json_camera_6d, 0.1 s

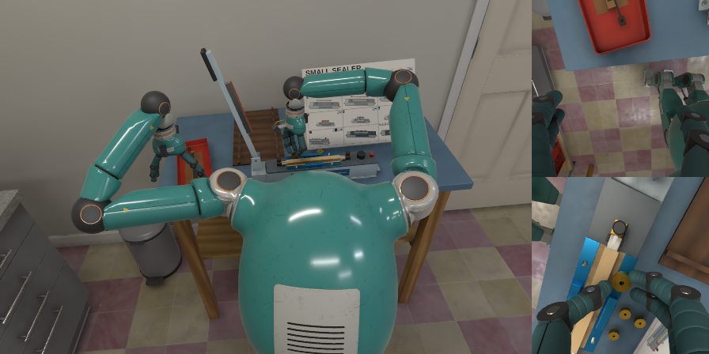R 101 -90 1195, 6 75 65, -48 -55 68, 19, tips 0 -18 145, 12 17 147, -12 19 146. L -258 -4 1024, 8 75 66, 99 2 -13, 126, tips 0 75 145, 12 -74 147, -12 -74 147. Base. Camera 826, -8 -75 -66
{"right": {"position": [0.101, -0.090, 1.195], "rotation": [-0.876, 0.353, -0.329, -0.479, -0.554, 0.681], "gripper": 0.019, "thumb": [0.000, -0.018, 0.145], "index": [0.012, 0.017, 0.147], "middle": [-0.012, 0.019, 0.146]}, "left": {"position": [-0.258, -0.004, 1.024], "rotation": [0.112, -0.664, 0.740, 0.991, 0.017, -0.135], "gripper": 0.126, "thumb": [0.000, 0.075, 0.145], "index": [0.012, -0.074, 0.147], "middle": [-0.012, -0.074, 0.147]}, "base": [0.000, 0.000, 0.000]}

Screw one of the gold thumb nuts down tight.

{"right": {"position": [0.101, -0.090, 1.196], "rotation": [-0.526, 0.582, -0.620, -0.848, -0.306, 0.433], "gripper": 0.017, "thumb": [0.000, -0.019, 0.145], "index": [0.012, 0.016, 0.146], "middle": [-0.012, 0.018, 0.146]}, "left": {"position": [-0.258, -0.004, 1.024], "rotation": [0.112, -0.664, 0.740, 0.991, 0.017, -0.135], "gripper": 0.126, "thumb": [0.000, 0.075, 0.145], "index": [0.012, -0.074, 0.147], "middle": [-0.012, -0.074, 0.147]}, "base": [0.000, 0.000, 0.000]}
